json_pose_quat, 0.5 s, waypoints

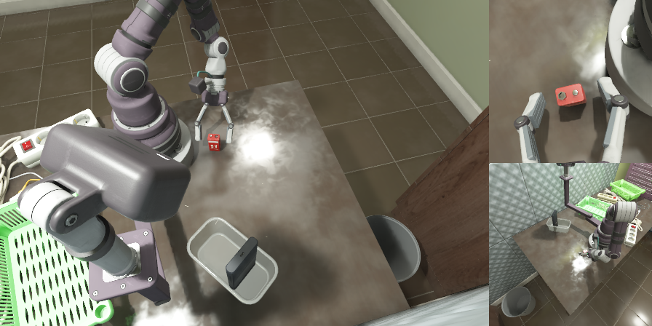R 135 -16 792, -22 -60 -77, -94 34 0, 58. Camera 96 -445 1363, 13 51 -85, 97 -25 0
{"arm": {"position": [0.135, -0.016, 0.792], "rotation": [0.280, 0.538, -0.770, 0.197], "gripper": 0.058}}

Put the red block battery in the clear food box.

{"arm": {"position": [0.135, -0.016, 0.789], "rotation": [0.282, 0.532, -0.774, 0.197], "gripper": 0.018}}
